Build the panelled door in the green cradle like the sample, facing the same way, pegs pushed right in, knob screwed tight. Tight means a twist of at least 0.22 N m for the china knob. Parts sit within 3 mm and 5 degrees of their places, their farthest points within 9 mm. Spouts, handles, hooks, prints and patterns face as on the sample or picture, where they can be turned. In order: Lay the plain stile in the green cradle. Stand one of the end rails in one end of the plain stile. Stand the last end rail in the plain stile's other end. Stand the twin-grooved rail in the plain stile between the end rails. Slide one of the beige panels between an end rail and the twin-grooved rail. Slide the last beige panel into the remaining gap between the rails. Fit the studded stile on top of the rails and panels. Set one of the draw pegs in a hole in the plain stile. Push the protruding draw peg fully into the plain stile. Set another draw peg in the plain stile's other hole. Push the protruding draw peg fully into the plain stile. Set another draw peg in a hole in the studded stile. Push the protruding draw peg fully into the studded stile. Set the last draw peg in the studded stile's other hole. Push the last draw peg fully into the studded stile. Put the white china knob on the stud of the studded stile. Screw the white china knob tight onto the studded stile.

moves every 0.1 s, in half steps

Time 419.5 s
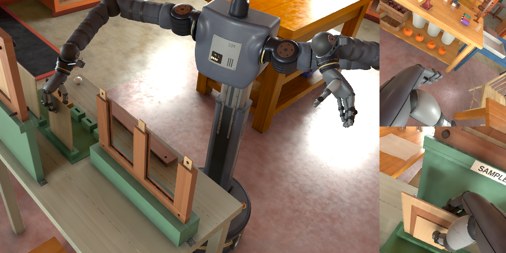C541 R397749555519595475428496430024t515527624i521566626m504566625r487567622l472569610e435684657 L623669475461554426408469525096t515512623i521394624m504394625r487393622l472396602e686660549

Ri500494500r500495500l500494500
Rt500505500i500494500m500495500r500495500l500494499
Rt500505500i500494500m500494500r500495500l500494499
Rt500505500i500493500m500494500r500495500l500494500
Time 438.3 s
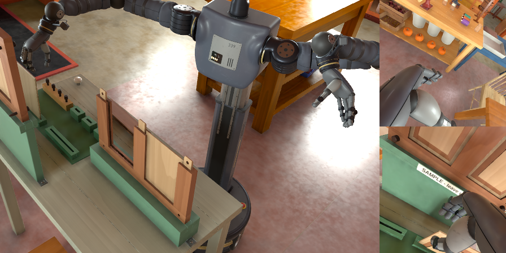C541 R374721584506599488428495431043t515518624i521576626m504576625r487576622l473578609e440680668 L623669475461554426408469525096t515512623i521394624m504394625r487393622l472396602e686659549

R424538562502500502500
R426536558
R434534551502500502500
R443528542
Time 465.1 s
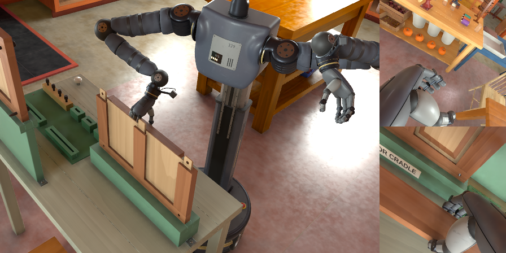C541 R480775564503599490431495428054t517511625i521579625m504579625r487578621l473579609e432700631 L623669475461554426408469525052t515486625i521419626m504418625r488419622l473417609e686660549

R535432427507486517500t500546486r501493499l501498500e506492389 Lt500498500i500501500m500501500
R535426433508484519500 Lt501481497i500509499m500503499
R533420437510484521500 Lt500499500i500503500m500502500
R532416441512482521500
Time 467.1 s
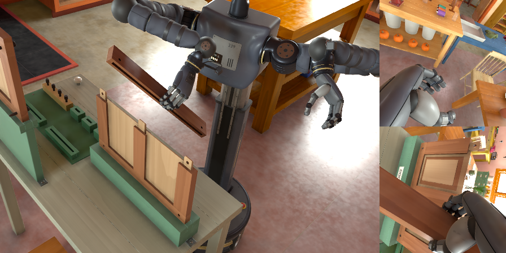C541 R503706526431572511508523403054t516510625i521579625m504579625r488578622l473580609e460648574 L610671471445557439418476551048t515485625i521422625m504421625r488421622l473419609e685663543

R517472491517474519500 L445504492497536490500
R519474490517474519500 L443500494497536490500
R517476489517474519500 L444498496497536490500
R519480490519474519500 L444498498497536492500
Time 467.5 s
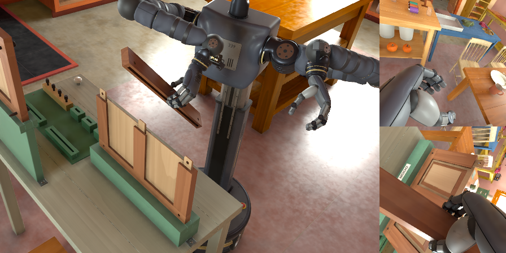C541 R506701524420560506522538410054t515510625i521579625m504579625r488578622l473580609e465644571 L598672470436561454432483572048t515485625i521422625m504421625r488421622l473419609e682669535

R519482490517474517500 L444496502497536492500
R519486492517474517500 L442494506497536490500e456578421
R517488493517474519500 L442494508499536490500e443576416
R517492491517472519500 L439494511499536490500
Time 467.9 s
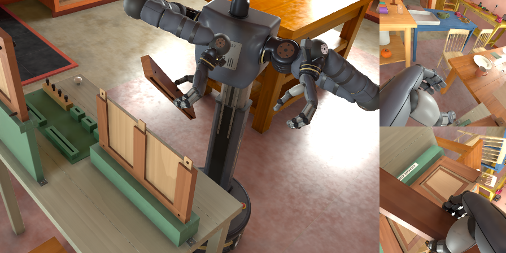C541 R510698521413549497532553422054t515510625i521579625m504579625r488578622l473580609e471642569 L585671472430565471453488587048t515485625i521422625m504421625r488421622l473419609e673683520

R517494493517472517500 L439494515497536490500
R518494495517474517500 L439492519497536490500
R520496494517474517500 L440492523499536490500
R522498494517474517500e525490492 L440494527499536490500
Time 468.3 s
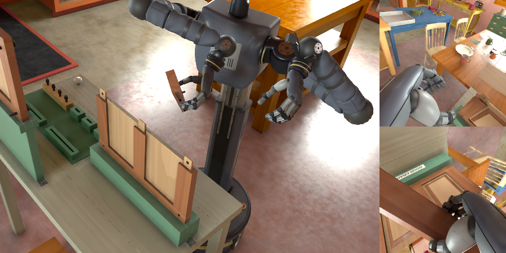C541 R514697519409539485539567437054t515511625i521579625m504579625r488578622l473580609e475641566 L572670476430570489477491597048t515485625i521422625m504421625r488421622l473419609e661689508

R519502492517472517500 L440496527499536490500
R519506492515472517500 L440498529499536490500
R519508492515472517500 L438500531499536490500
R519510492517472517500 L438504535499536488500
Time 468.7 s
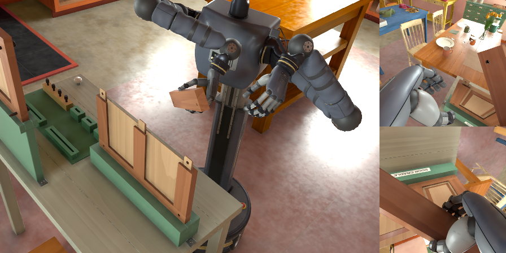C541 R518698517409530470541579454054t515511625i521579625m504579625r488578622l473580609e480640564 L559670483435576507503493600048t515485625i521422625m504421625r488421622l473419609e649690500

R521512492517472517500e517516483 L439506537499536488500
R521514492515472517500e512532477 L441512539499536490500
R521516492515472517500e506540475 L441520539499536490500
R521518492515472517500e510540475 L441528539499536490500
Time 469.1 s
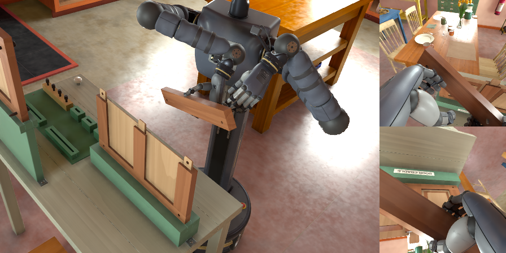C541 R522701515413524457539587471054t515511625i521579625m504579625r488579622l473580609e483646560 L549673491444580521525492597048t515485625i521422625m504421625r488421622l473419609e637691494

R523520492515472517500e514532479 L443536540501536490500
R523524492515472517500e515532481 L447546540501536490500
R523526490515472517500e513536481 L451554538501534490500
R521524490513474515500e513528485 L456558531501530492500r500499500
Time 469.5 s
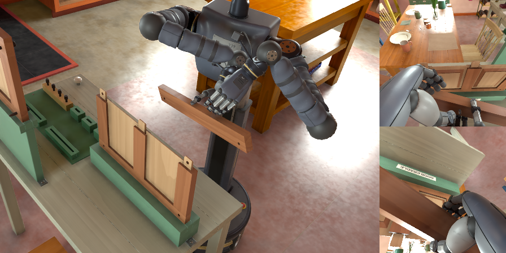C541 R528706511422520441530595491053t513511624i521579625m504579625r488580622l473581609e485653556 L536684500460584536551488585048t515485625i521422625m504421625r488421622l473419609e628695492

R517520493511478513500e509528487 L464556525501526492500
R512514495507484510500t501546486m501482496r500492498l499496501e505528490 L475542518502520494500
R510510499504490504500e501524492 L485528513502512498500
Re500514496 L494514506500506500500
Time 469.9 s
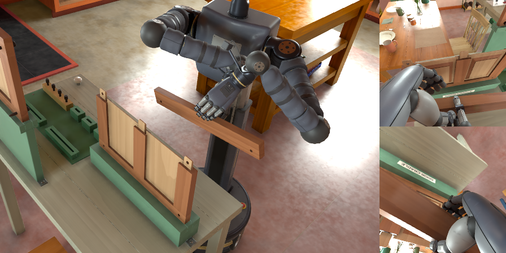C541 R530709510427518434525597499053t513511624i521579625m504579625r488580622l473581609e487659553 L532692504467585541561485578048t515485625i521422625m504421625r487421622l473419609e624700493

Rt502546486l499497500 L500504504
R500498502500500500500
hold
L500500500t500495500i500504500m500504500r500504500l500503500
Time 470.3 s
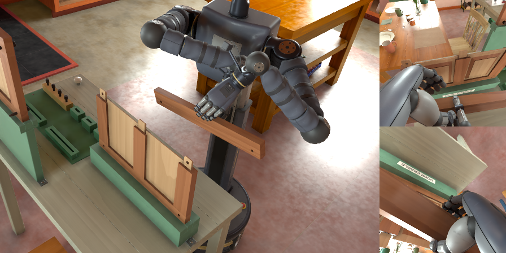C541 R530710510427519434525597500053t513511624i521579625m504579625r487580622l473581609e487659553 L532693504468585541561486578048t515485625i521422625m504421625r487421622l473419609e624700493

Rt503546486l499496501 L498502498502506500500i500505500m500505500r500505500l500504500
R500498500 L498508498502512500500t500495500i500505500m500505500r500505500l500504500
L500518498502516500500t500496499i500502500m500501500r500504500l500504500
L504528498502516500500t501484497i500507499m500504499
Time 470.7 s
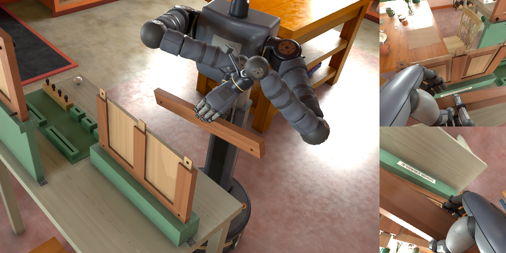C541 R530710510427519434525597500053t514511625i521579625m504579625r487579622l472581609e487659553 L532695504471585544567485573037t515479624i521427625m504426625r488427622l473424609e624702493

Rl499498500 L508536497502510500500t500496499i500502499m500502499
L510538499t501489498i500507499m500505499
R500498502 L510530499500502500500t499508502i500498501m500500501
L506520502t499508502m500499501
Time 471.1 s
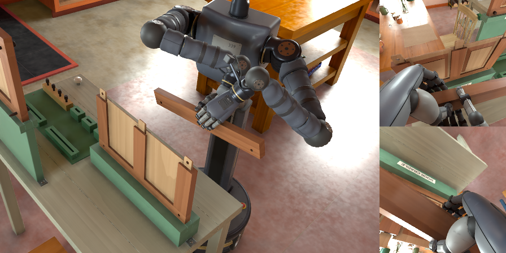C541 R530710510427519434525597500053t514511625i521579625m504579625r487579622l472581609e487659553 L534702503473584547571484569028t515473624i521431625m504430625r488428622l473425609e629706496

L502510502t499510502
Lt500503500
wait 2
L500500500t500499500
hold
Lt500494500i500505500m500505500r500505500l500504500
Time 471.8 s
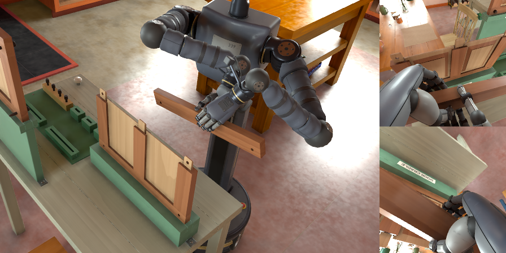C541 R530709510427519434525597500053t514511625i521579625m504579625r487579622l472581609e487659553 L534703503473584547571484569034t515478625i521429626m504428625r488428622l473425609e629707496

Rt503546486l500497500
Lt500494500i500506500m500505500r500505500l500505500
Lt500495500i500506500m500505500r500505500l500505500
Lt500500499i500506500m500505500r500505500l500505500
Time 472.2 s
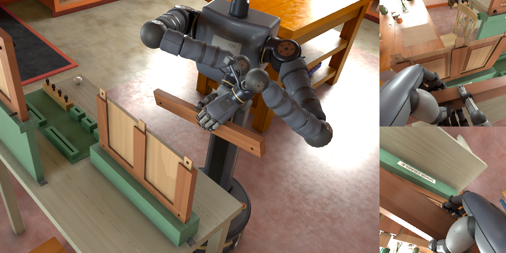C541 R530710510427519434525597500053t515511625i521579625m504579625r487579622l473580609e487659553 L534703503473584547571484569023t515473625i521435626m504434626r488434622l472431609e629707496

Lt500498499i500502499m500501499r500507500l500507500
Rl500496500 Lt501487497i500506498m500502499r500505500
Lt502477493i499510496m500503498r500502499
Lt503471489i499514495m500506497r500504498
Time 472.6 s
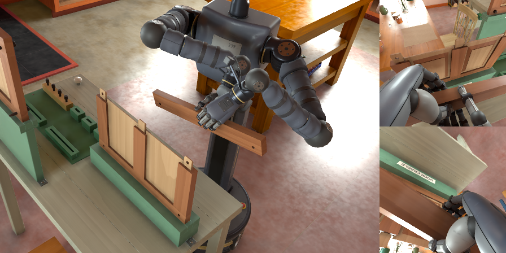C541 R530710510427519434525597500053t516511625i521579625m504579625r488579622l473580609e487659553 L534703503473584547571484569020t515471624i521436625m504436625r487437622l472438610e629707496

Lt503473490l501502499
Li500515495m500507497l501503499
Lm500507498r501504499
Ll500501500
Lt502473490
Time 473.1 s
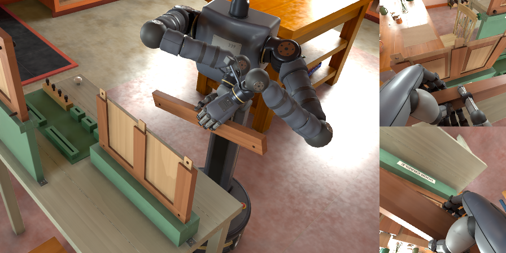C541 R530710510427519434525597500053t516511625i521579625m504579625r488579622l473580609e486659553 L534703503473584547571484569019t516471624i521437625m504437625r487437622l472438609e629707496

hold
Rt500525496i500489499m500491499r500496499l500498500
Rt501500500i500499500m500499500r500499500l500499500
Rt500499500i500501500m500501500r500502500l500502500
Rt500498500i500503500m500502500r500503500l500503500
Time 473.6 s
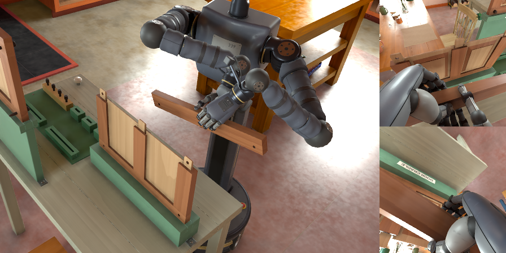C541 R530709510427519434525597500058t516508625i521581625m504581625r487580622l473581609e486659553 L534703503473584547571484569019t516471624i521436625m504437625r488437622l472438609e629707496

Rt500497500i500503500m500504500r500504500
Rt500493499i500507500m500508500r500508500l500508500 L500498502
Rt499488499i500516500m500517500r500515500l500511499
Rt499491500m500515500r500512500l500509498
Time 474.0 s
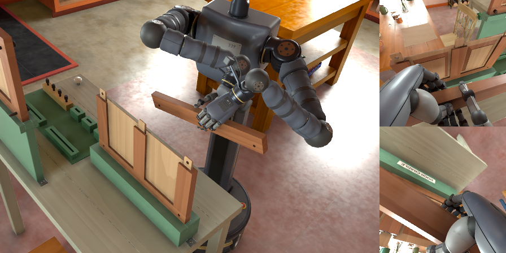C541 R530709510427519434525597499081t516499624i521595626m504594625r487593622l473592608e487659553 L534704503474584547571484569019t516471624i521436625m504437625r488438622l472439609e629707496

Rt499496500i500505500m500506500r500506500l499505498
Rt500501500i500498500m500498500l499503499
hold
hold
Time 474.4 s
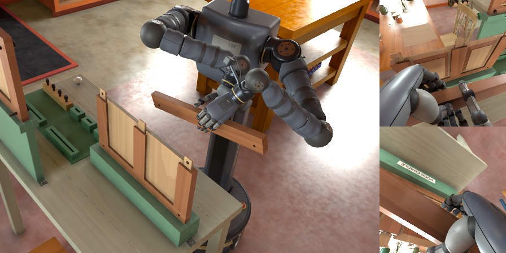C541 R530709510427519434525597499082t515498624i521595626m504595625r487596622l472596607e487659553 L534703503474584547571484569019t516471624i521436625m504437625r488438622l472439609e629707496

hold
Lt501474490r500504498
hold
hold
R502500502
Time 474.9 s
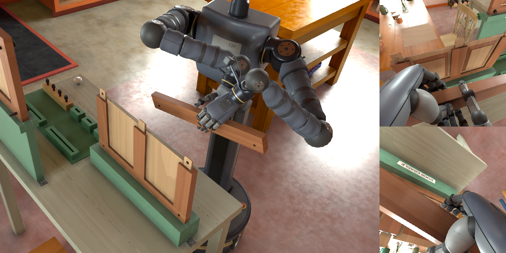C541 R530709510427519434525597499082t515498624i521595626m504595625r487596622l472596606e486659553 L534703503473584547571484569019t516470624i521436625m503437625r487438621l472439609e629707496

R504500506
R511498511
R517494517
R524492522
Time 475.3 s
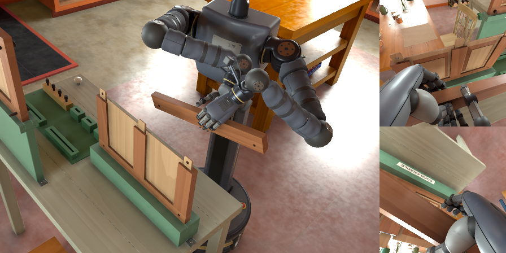C541 R532709512427519434525597499082t515498624i521595626m504595625r487596622l472596606e488659553 L534703503474584547571484569019t516470624i521436625m503437625r487438621l472439609e629707496

R530492528
R528492526
R522494520
R513496513
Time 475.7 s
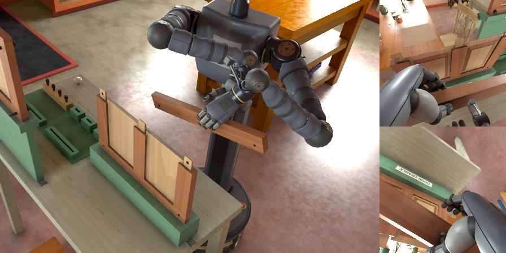C541 R538708517427519434525597499082t515498624i521595626m504595625r487596622l472596606e493658552 L534703503473584547571484569019t516470624i521436625m503437625r487438621l472439609e629707496

hold
hold
Lt500474490m501507497r501503499l499501500
hold
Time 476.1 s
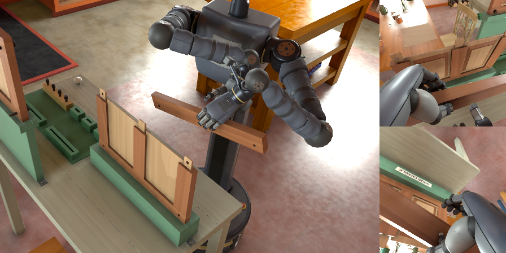C541 R538707517427519434525597499082t515498624i521595626m504595625r487596622l472596606e493658551 L534703503474584547571484569019t515470624i521436625m504437625r487438621l472439609e629707496

hold
hold
R500500502
hold
Ll501502500
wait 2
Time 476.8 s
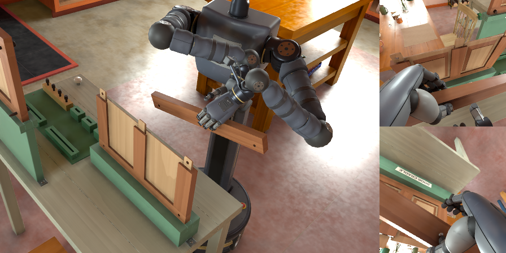C541 R539707518427519434525597499082t515498624i521595626m504595625r487596622l472596606e493658551 L534703503473584547571484569019t515471624i521436625m504437625r488438621l472439610e629707496

R496496502498504498500t500510500i500493500m500491500r500492500l500493503
R490492503495510492500t500514500i500489500m500488500r500489500l500489503
R480488506495516486500t500513500i500489500m500488500r500489500l500489502e481480511
R474484506493520485500t500505500i500491500m500495500r500496500l500495500e475466518
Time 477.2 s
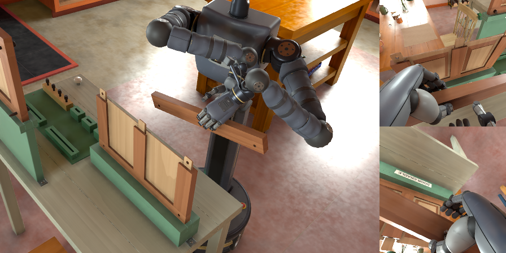C541 R536706518423522440532595494057t515512624i521584626m504583625r487584622l472584609e491657552 L534703503473584547571484569019t515471624i521436625m504437625r488438621l472439610e629707496

R470480506490524481500t500504500i500496500m500496500r500495500l500497500e469472518
R468480504488526479500t500502500i500499500m500499500l500498500e463474521
R466478503488526477500t500513499i500494499m500495499e464468525
R466478503488526477500t500503500i500498500m500499500e462476525
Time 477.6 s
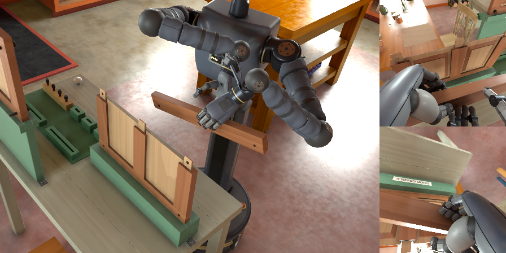C541 R530702519418529451542589481049t515516624i521580625m504580625r487581622l473582609e484651557 L534703503473584547571484569019t515471624i521436625m504437625r488438621l472439610e629707496

R466476503488528477500t500498500e462476527
R464476503488528479500i500502500e464470531 Lt498475491l501501499
R460474499488530479500l498494501e460476531 Lt496477492i499518494
R460474497488530477500
